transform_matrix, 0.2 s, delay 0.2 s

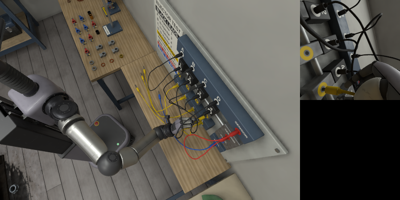R 422 -586 1062, 72 -70 4, 2 7 100, 9, tips 12 24 105, 13 55 105, 6 36 62, -8 34 55. Base. Camera 174 -617 1819, 24 31 -92, 66 -75 -8
matrix: 0.699 0.016 0.715 0.422 0.712 0.074 -0.698 -0.586 -0.064 0.997 0.040 1.062; gripper: 0.009; thumb: 0.012 0.024 0.105; index: 0.013 0.055 0.105; middle: 0.006 0.036 0.062; ring: -0.008 0.034 0.055
base: 0.000 0.000 0.000

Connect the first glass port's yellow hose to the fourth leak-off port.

matrix: 0.700 0.015 0.714 0.422 0.712 0.074 -0.699 -0.586 -0.063 0.997 0.040 1.062; gripper: 0.004; thumb: 0.012 0.030 0.105; index: 0.013 0.050 0.105; ring: -0.009 0.034 0.055
